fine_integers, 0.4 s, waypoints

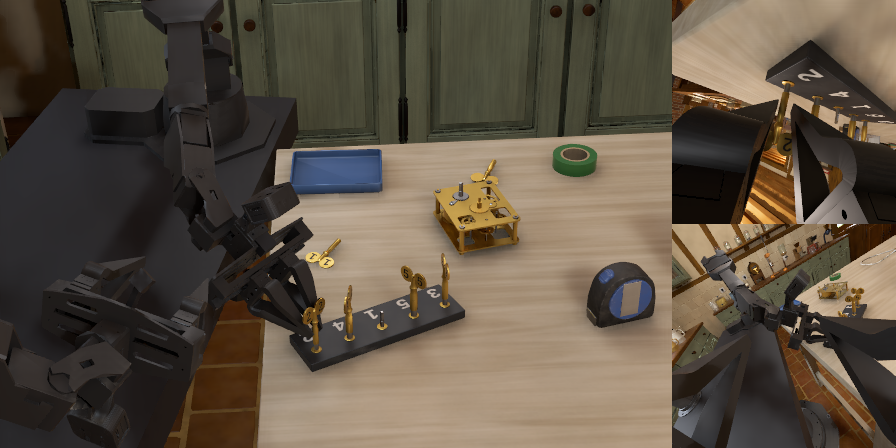R 237 -220 191, 17 98 -12, 97 -19 -17, 66. L 341 -87 44, 71 -39 -58, 48 88 -1, 13. Camera 570 -1037 804, -17 82 -54, 98 17 -4
23747,-21988,19078,-15041,-10567,-11481,6600,34079,-8680,4422,5401,21424,-2852,1331

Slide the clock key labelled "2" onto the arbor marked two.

23742,-21980,19084,-15041,-10557,-11486,6600,32242,-8003,6315,5468,21373,-2919,6581
